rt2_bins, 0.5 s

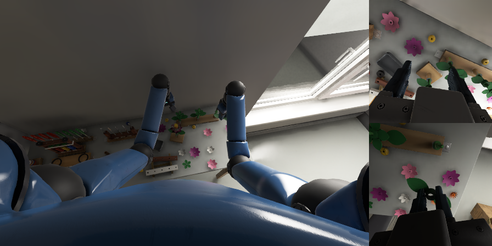R 526 -191 167, 2 0 -100, 56 -83 1, 20. L 547 131 167, 0 0 -100, 46 -89 0, 71. Base. Head 3 62. Camera 95 3 869, 47 2 -88, 5 -100 0

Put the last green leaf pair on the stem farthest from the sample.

0 177 138 141 129 133 198 205 128 128 128 128 128 128 61 128 128 128 128 128
